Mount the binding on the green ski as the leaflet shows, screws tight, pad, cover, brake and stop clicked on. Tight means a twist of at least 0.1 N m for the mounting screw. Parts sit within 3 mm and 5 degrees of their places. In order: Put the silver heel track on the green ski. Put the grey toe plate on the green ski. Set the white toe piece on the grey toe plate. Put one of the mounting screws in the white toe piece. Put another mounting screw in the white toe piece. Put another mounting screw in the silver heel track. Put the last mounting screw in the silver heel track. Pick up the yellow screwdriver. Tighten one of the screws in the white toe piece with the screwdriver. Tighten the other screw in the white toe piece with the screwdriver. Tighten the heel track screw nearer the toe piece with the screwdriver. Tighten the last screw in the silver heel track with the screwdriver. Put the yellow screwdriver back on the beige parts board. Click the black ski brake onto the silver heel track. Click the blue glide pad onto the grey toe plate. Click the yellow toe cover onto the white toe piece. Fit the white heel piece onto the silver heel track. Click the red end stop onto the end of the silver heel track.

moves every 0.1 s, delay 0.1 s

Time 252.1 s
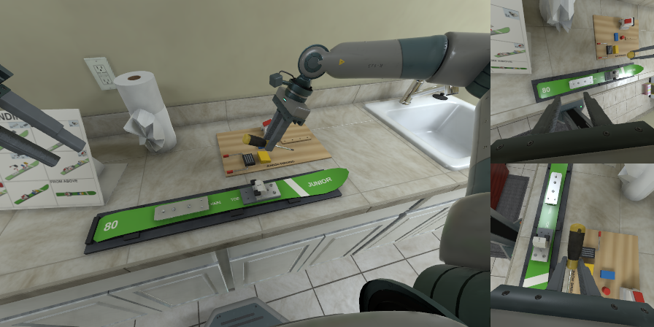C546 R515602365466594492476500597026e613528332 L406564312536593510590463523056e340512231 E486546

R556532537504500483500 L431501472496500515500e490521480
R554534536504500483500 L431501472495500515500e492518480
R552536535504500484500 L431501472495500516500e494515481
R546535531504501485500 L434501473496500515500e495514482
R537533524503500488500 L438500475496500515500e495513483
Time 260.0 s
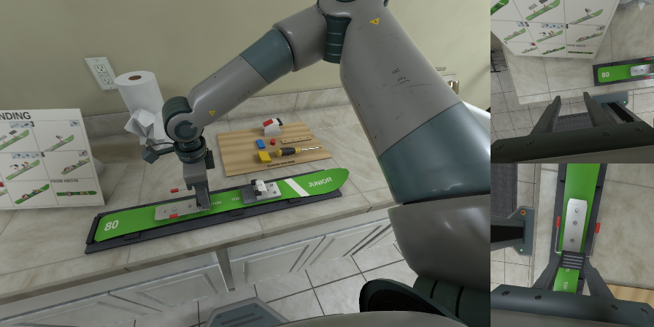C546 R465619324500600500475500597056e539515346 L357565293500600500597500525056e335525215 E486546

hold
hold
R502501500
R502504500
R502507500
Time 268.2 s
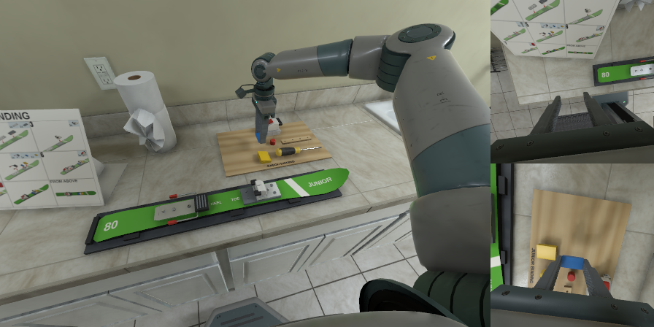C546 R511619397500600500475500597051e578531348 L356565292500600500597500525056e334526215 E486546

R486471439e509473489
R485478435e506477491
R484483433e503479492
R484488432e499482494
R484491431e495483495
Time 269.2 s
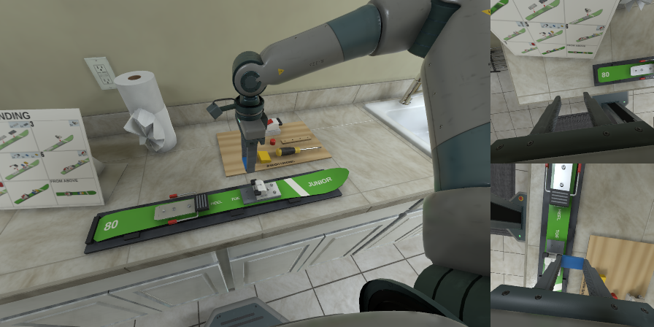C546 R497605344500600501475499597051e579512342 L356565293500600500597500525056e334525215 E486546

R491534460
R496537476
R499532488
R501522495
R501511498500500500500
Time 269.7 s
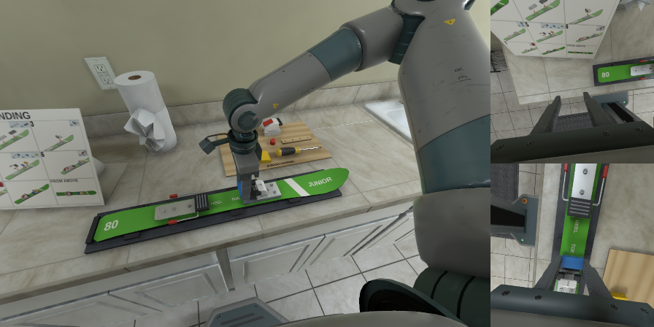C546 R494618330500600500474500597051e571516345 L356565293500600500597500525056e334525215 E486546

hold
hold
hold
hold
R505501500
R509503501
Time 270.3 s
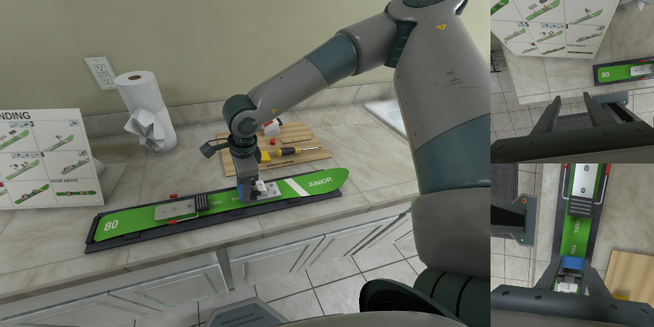C546 R494620330500600500474500597051e570518346 L356565293500600500597500525056e334525215 E486546

R511504501
R511504501
R507504501
R504506500
R502507499
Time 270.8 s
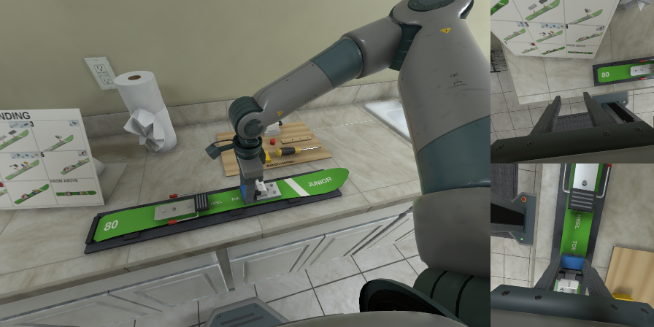C546 R497621331500600500474500597051e573519346 L356565293500600500597500525056e334525215 E486546

R501507499
hold
hold
hold
R501501499
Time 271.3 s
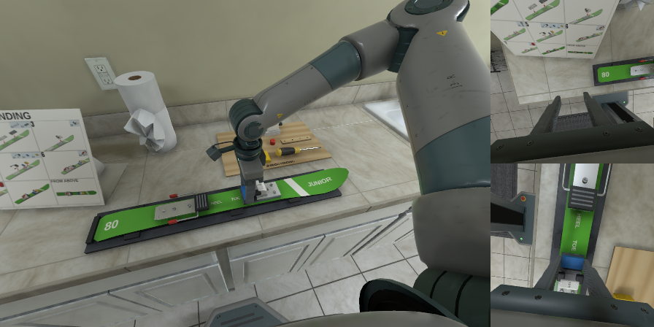C546 R497623331500600500475500597052e573520347 L356565293500600500597500525056e334525216 E486546

R501497499e500496499
R501494499
R501492499
R502492499
hold
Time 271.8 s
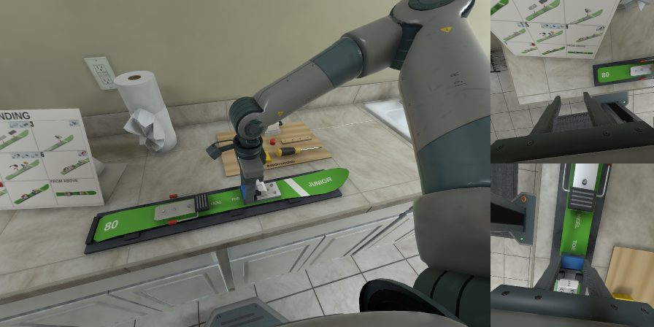C546 R497621331500600500474500597051e573519346 L356565293500600500597500525056e334525215 E486546

hold
hold
hold
R501501499500501500500
R501503499
R502505499
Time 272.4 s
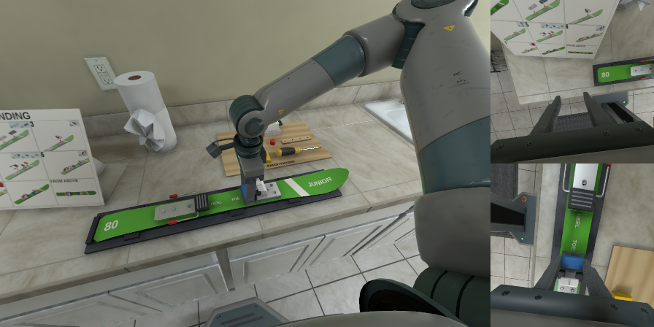C546 R497621331500600500475500597051e574518346 L356565293500600500597500525056e334525215 E486546

R502507499
R502507499
R501507499
hold
hold
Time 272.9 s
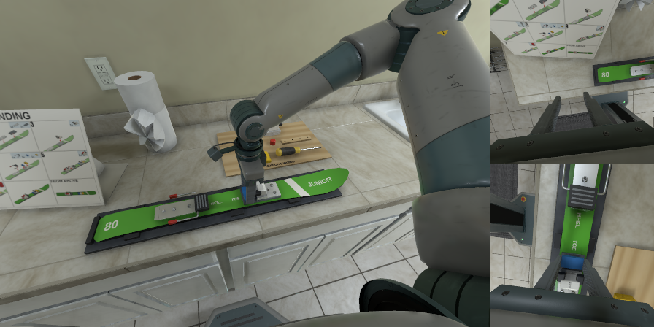C546 R498624331500600500475500597052e573520347 L356565293500600500597500525056e334525215 E486546

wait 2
R501506500
R501509500
R501513500
R501516500
R501517500
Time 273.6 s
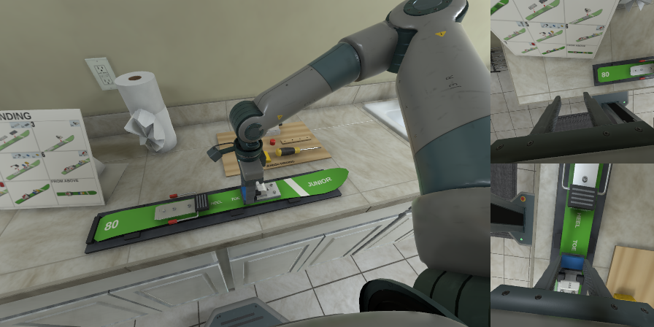C546 R497624332500600500475500597051e573521347 L356565293500600500597500525056e334526216 E486546

hold
hold
hold
R502511500
R502506500
R502502500
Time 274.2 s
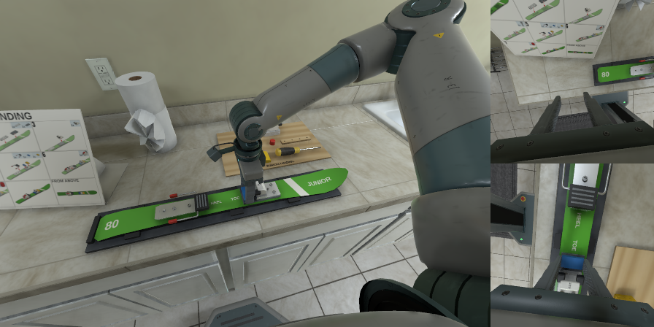C546 R497624332500600500475500597051e573521348 L356565293500600500597500525056e334525217 E486546

R501499500
R501498500
hold
hold
hold
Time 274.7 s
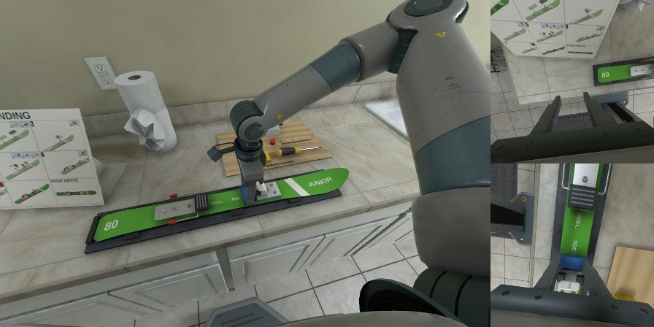C546 R497624331500600500475500597051e573521347 L356565293500600500597500525056e334525215 E486546

R501499499
hold
hold
hold
R501499499500500500513
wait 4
R502492500
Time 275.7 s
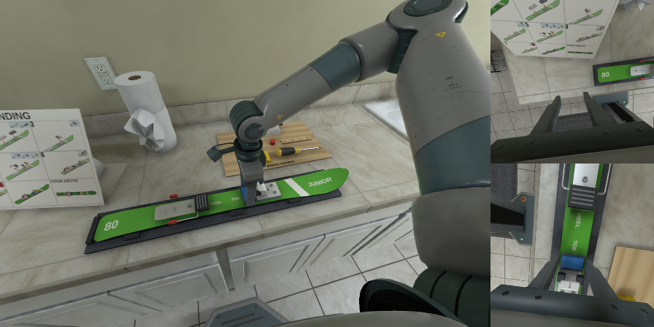C546 R497624331500600500475500597064e573521347 L356565293500600500597500525056e334525215 E486546

R502482500
R503466503
R504453507
R508451521e521478486
R513458536e524485487
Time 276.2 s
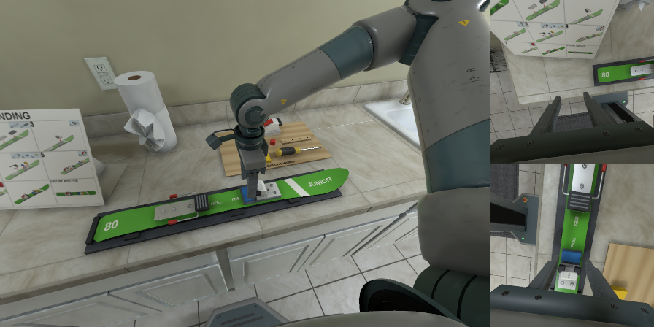C546 R498613332500600500475500597064e576516345 L356565293500600500597500525056e334525215 E486546

R518473550e525496491
R522488558
R523502561
R523512561
R522519560501501500500
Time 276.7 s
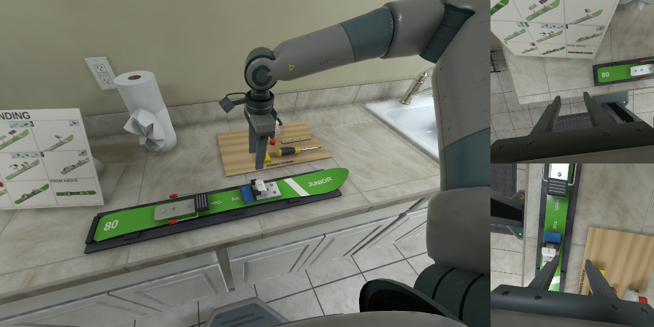C546 R505605353500600499475501597064e586514341 L356565293500600500597500525056e334525215 E486546

R521525558
R519530552e501524508
R516533544
R512531531
R508525518
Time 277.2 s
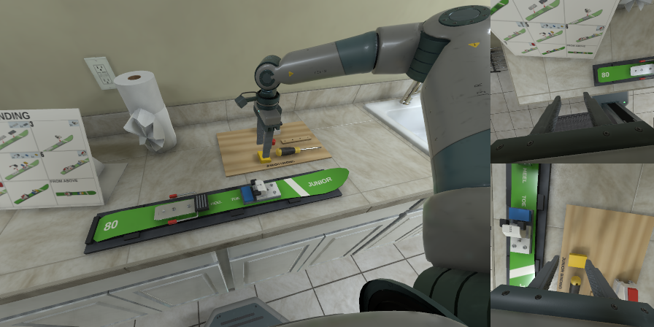C546 R512616375500600499476501597064e588524344 L356565292500600500597500525056e334525215 E486546

R504515508
hold
hold
hold
R501500499
hold
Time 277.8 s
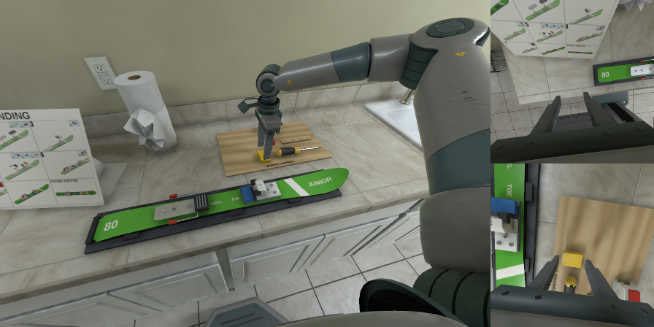C546 R513621379500600500476500597064e588528345 L356565292500600500597500525056e334526215 E486546

hold
R501504499
R501510499
R501517499
R501521499
R501520499
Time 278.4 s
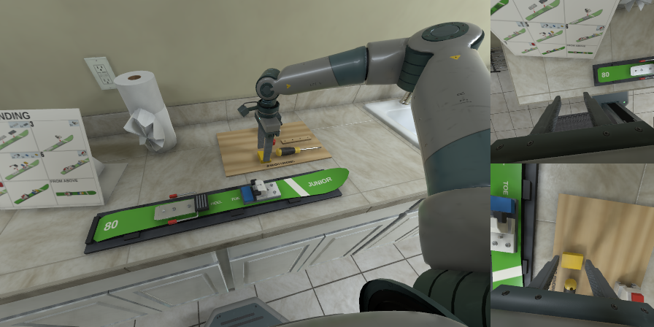C546 R513625379500600500476500597064e587530346 L356565292500600500597500525056e334525215 E486546

R501515499
R501509499
hold
hold
hold
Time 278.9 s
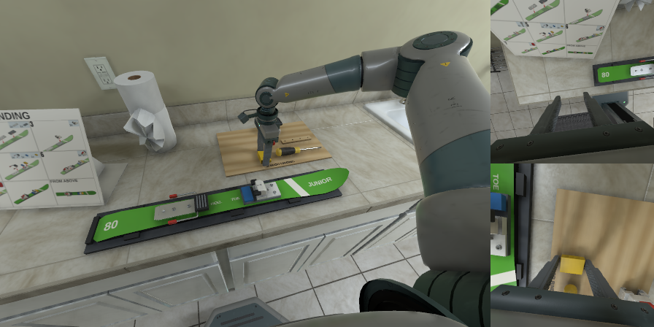C546 R513630378500600500476500597064e587533347 L356565292500600500597500525056e334525215 E486546

R501499499500499500460
R501499499500499500460
R501499499500499500460
R501499499500500500490
R501494499500500500490
R501487499500500500490
R502476494e502485496
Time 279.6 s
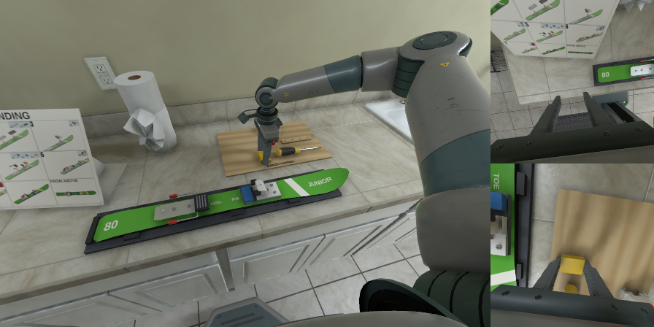C546 R513630378500600500475500597054e587533347 L356565292500600500597500525056e334525215 E486546

R503466484
R505463469
R507467455
R509475444
R510482439e520483486
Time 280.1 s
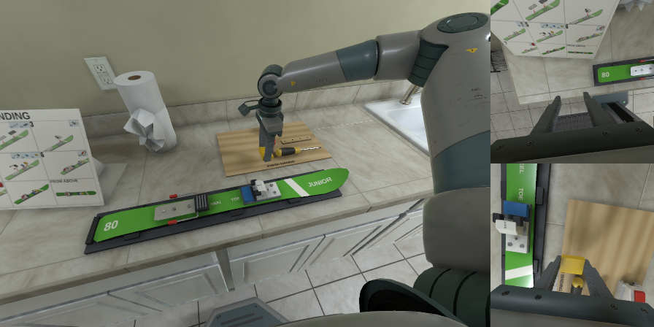C546 R514618371500600500475500597054e591526343 L356565292500600500597500525056e334526215 E486546

R510488437e517487488
R509493437499499500500e515487489
R508499442
R507505450
R506510462
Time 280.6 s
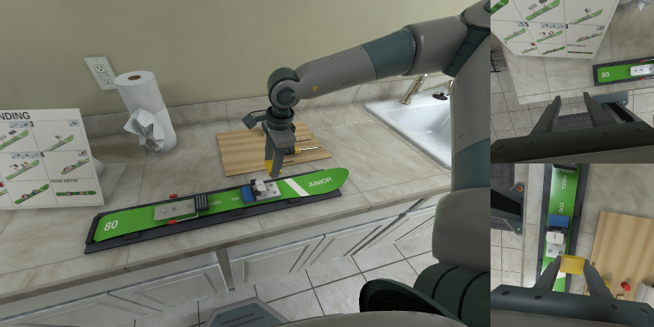C546 R517613347500600501474499597054e598520338 L356565293500600500597500525056e334525215 E486546

R504513476
R503512487
hold
hold
hold
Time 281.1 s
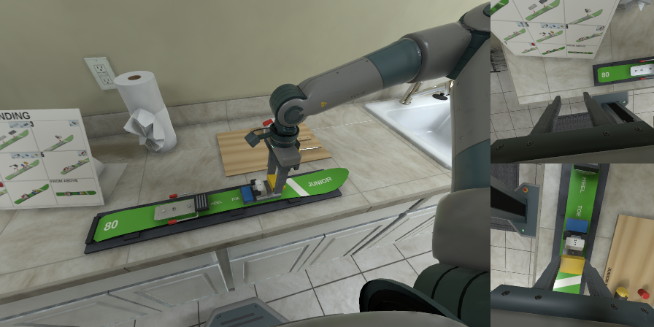C546 R519618337500600500474500597054e599521338 L356565293500600500597500525056e334525215 E486546

hold
R498501498500501500500
R496503497
R494503497501502500500
R495504497
R497505498
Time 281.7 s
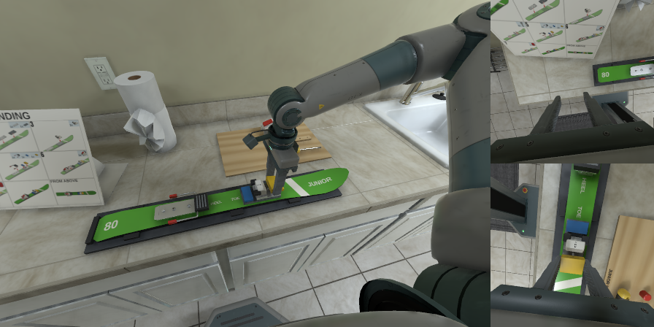C546 R517619336500600500475500597054e597522339 L356565293500600500597500525056e334525215 E486546

R499508498
R500510499
R501510499e496504503
R501508499
hold
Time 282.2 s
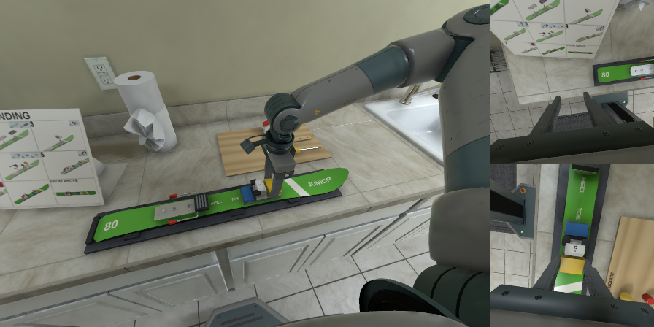C546 R516622336500600500476500597054e595523341 L356565293500600500597500525056e334525215 E486546

hold
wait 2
R501505499
R501509499
R501513499
R501516499
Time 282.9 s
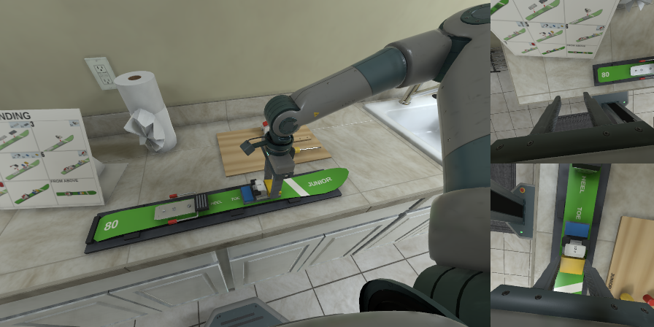C546 R516623336500600501476499597054e595523341 L356565293500600500597500525056e334526216 E486546

hold
hold
hold
R502511499
R502506499
R502502499
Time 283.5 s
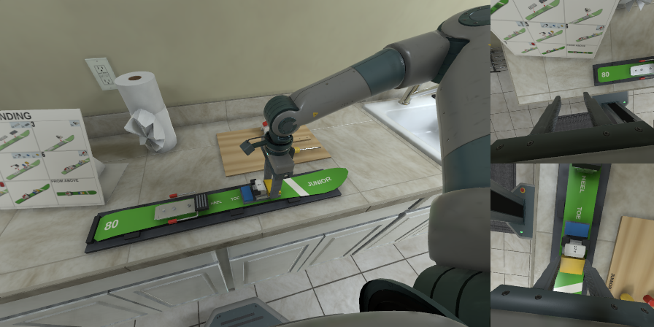C546 R516623337500600500476500597054e594524342 L356565293500600500597500525056e334525216 E486546

R501499499
hold
R501498499
hold
hold
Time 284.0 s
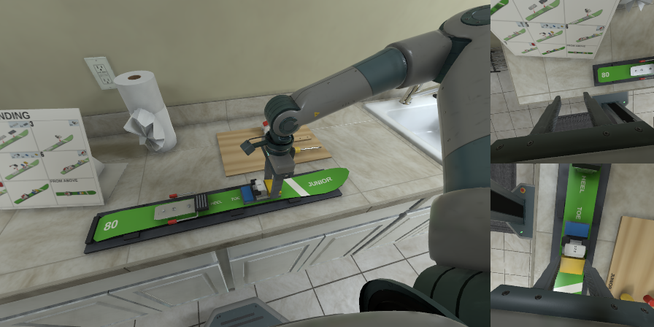C546 R516623336500600500476500597054e595524341 L356565293500600500597500525056e334525215 E486546

R501498499500500500513
hold
hold
hold
R501499499
R501490499
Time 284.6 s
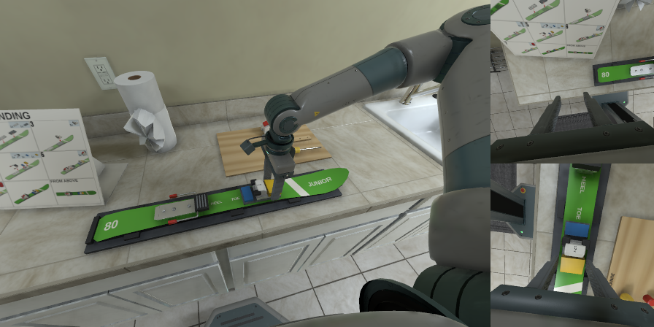C546 R516622336500600500476500597067e595523341 L356565293500600500597500525056e334525215 E486546

R502479501
R503465511e507481490
R504457524e509479488
R505460542e508485490
R506470556e505494495
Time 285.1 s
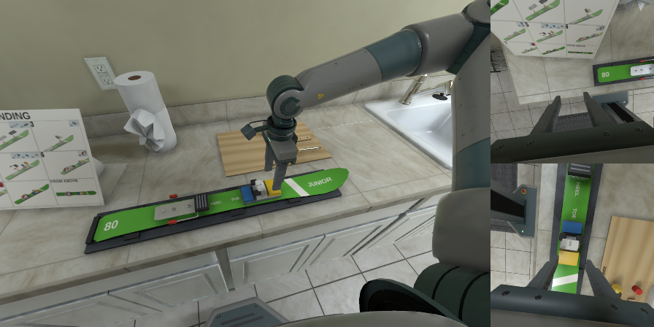C546 R517614339500600500476500597067e597519338 L356565293500600500597500525056e334525215 E486546

R508482566e501503501
R508489570e496507505
R509494571e492510508
R508497571501500500491e486511511
R508500571e482512513
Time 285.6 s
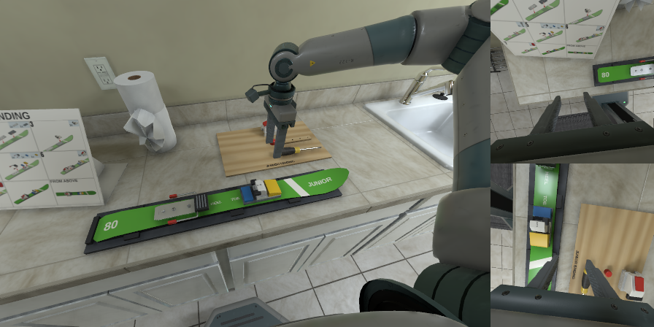C546 R519605367500600499476501597067e598518338 L356565293500600500597500525056e334525215 E486546

R508502571e478515515
R508504571501499500500e474516516
R508505572e469517517
R508507572
R508508571
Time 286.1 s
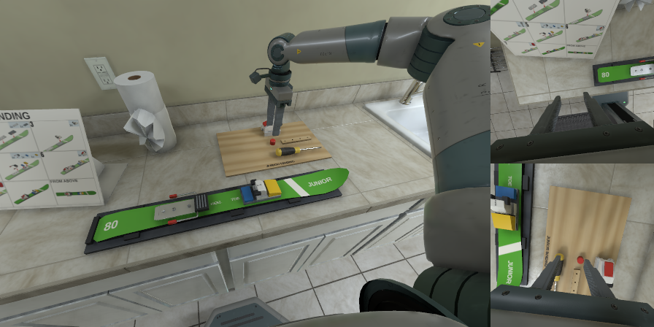C546 R522606396500600499475501597058e589524343 L356565292500600500597500525056e334526215 E486546

R508510566
R507512560
R506512546
R504511531
R503508516
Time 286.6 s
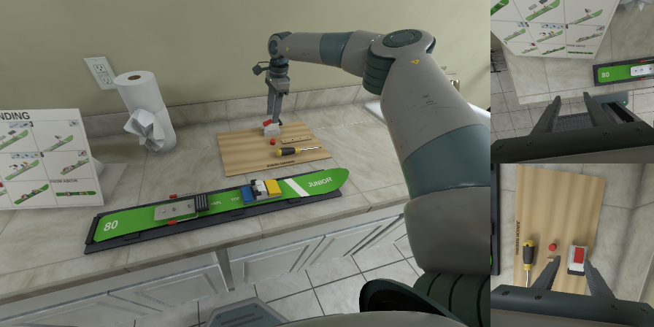C546 R524610421500600499475501597058e573533350 L356565292500600500597500525056e334526215 E486546

hold
hold
hold
hold
hold
hold
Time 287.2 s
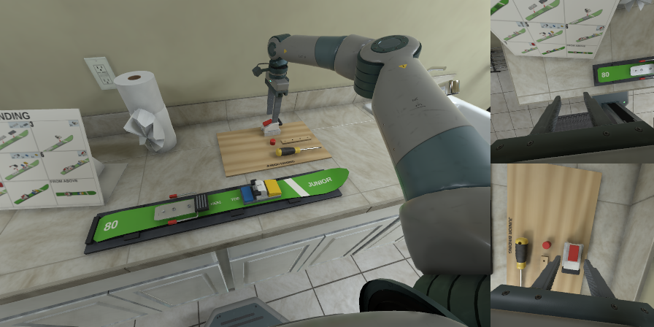C546 R524612424500600500475500597058e569536351 L356565292500600500597500525056e334526215 E486546

R501507499
R501515499
R501525500
R501529500
R501527500
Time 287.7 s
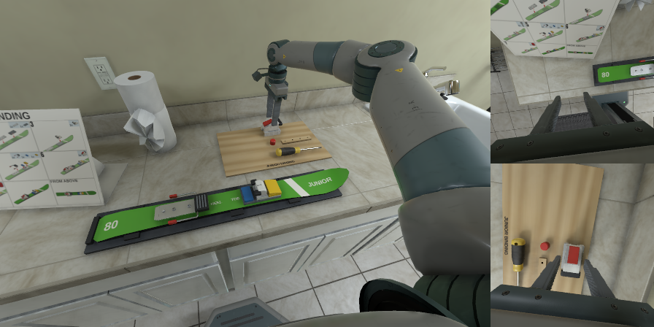C546 R524617424500600500475500597058e569538351 L356565292500600500597500525056e334526215 E486546

R502521499
R502512499
hold
hold
hold
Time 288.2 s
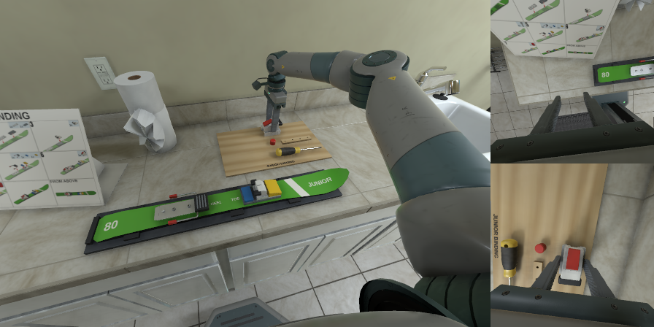C546 R524624424500600500475500597058e569543352 L356565292500600500597500525056e334526215 E486546

R501499499500500501460
R501499499500500501460
R501499499500500501460
R501499499500500500490
R501494499500500500490
R501484499500500500490
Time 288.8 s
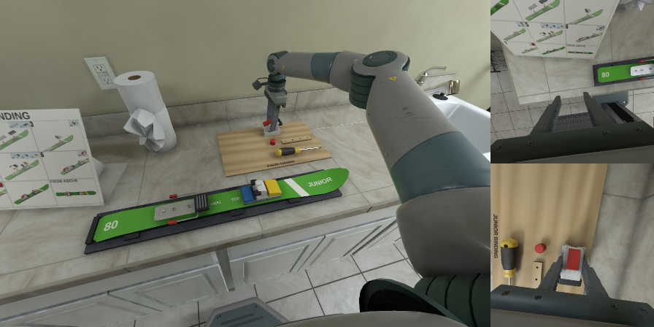C546 R524624424500600500475500597043e569543352 L356565292500600500597500525056e334526215 E486546

R495471493
R485461481e502473495
R472460468
R462465457
R455473450500500500500
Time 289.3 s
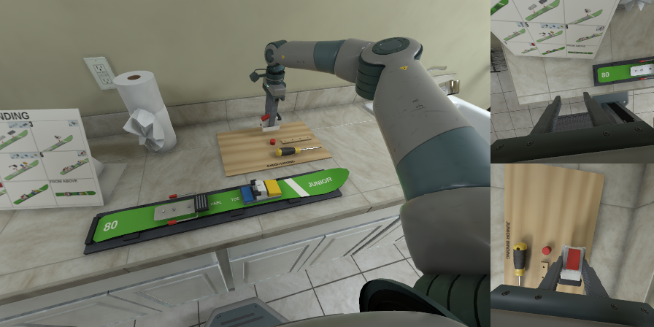C546 R520614420500600500475499597043e571535350 L356565292500600500597500525056e334526214 E486546

R453478448
R452482447
R451484446
R450486445e480480497
R451487446
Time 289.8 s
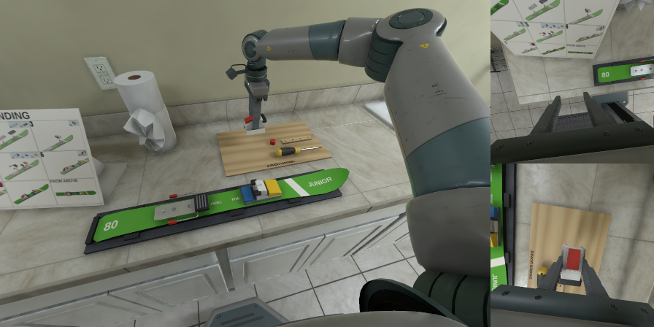C546 R502605400500600501475499597043e570525348 L356565292500600500597500525056e334525215 E486546

R451487446
R451489446
R451490445
R451491445
R451492445e461487496
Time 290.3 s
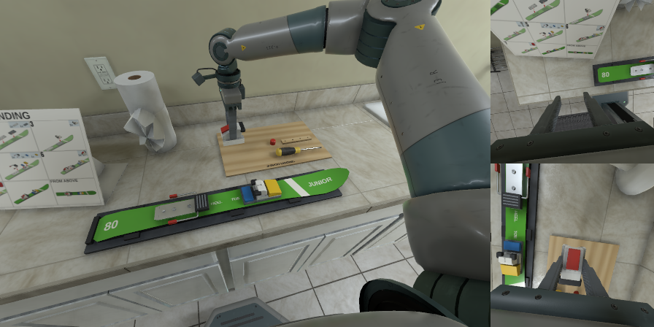C546 R481601378500600501475499597043e560517347 L356565292500600500597500525056e334525215 E486546

R451493446e457487494
R450494446e455488493
R450495446e453491492
R451497445e451492491
R451499445e450494489
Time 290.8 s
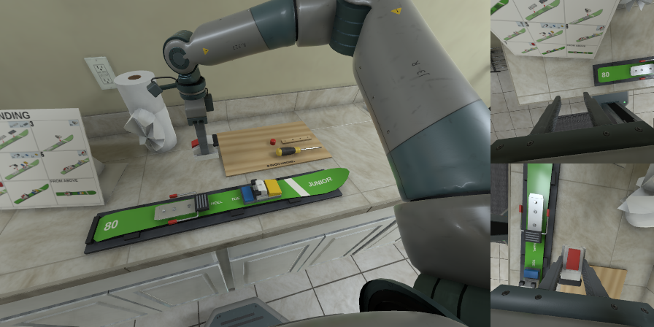C546 R461598356500600501475499597043e544512344 L356565292500600500597500525056e335525215 E486546

R451501445e448496487
R451502445e446498485
R451505446e445501484
R451508446e444504482
R452513447e445508481
